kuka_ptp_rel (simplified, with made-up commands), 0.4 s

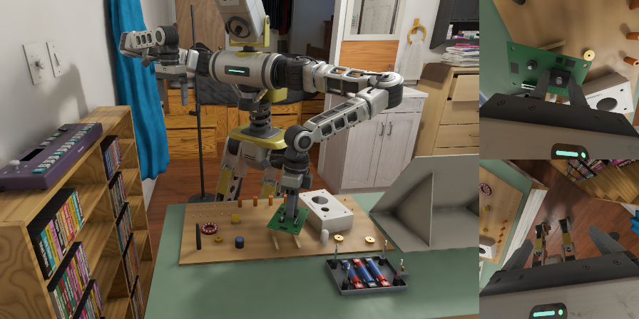R joints 110 41 -85 123 -67 96 -96, 320 -118 327, 0 0 -100, 0 -100 0, 110. L joints 78 85 -101 115 -104 68 -41, 345 391 90, 6 1 -100, -96 -27 -6, 35. Torso joints 419. Base. Camera 1013 748 569, -71 -58 -40, -63 78 0

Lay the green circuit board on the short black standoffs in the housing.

L: PTP_REL {A1 0.03, A2 4.08, A3 4.05, A4 -18.60, A5 11.20, A6 2.43, A7 -52.63}
L: GRIP(26.2)
